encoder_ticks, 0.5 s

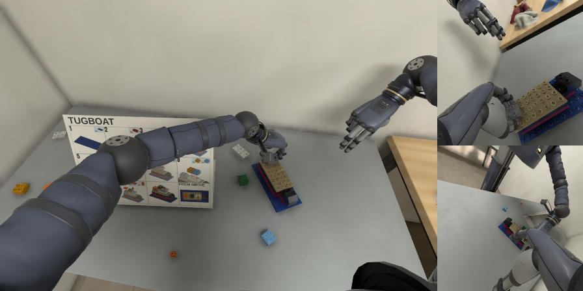R joints 63 65 -65 60 113 -103 -118, 458 -486 175, 1 0 -100, -39 92 0, 96, tips 16 -11 123, 23 103 125, 6 103 125, -10 40 66, -22 39 59. L joints 67 -11 -94 55 81 -40 -15, 493 -242 71, 0 -3 -100, -20 98 -3, 26, tips 15 -25 124, 24 -66 125, 7 -66 124, -10 -43 56, -22 -42 51. Torso joints 722. Base. Camera 121 -8 665, 60 -8 -79, -13 -99 0
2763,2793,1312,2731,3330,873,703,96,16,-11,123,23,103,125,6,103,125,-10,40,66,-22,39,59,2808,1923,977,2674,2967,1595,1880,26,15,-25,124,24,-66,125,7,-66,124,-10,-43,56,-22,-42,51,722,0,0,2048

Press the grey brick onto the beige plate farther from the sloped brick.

2765,2793,1312,2730,3329,872,704,77,15,0,125,24,90,126,6,94,125,-10,40,66,-21,39,59,2811,1928,978,2685,2964,1591,1887,13,15,-24,124,24,-67,125,6,-67,124,-10,-42,56,-21,-41,51,721,0,0,2048
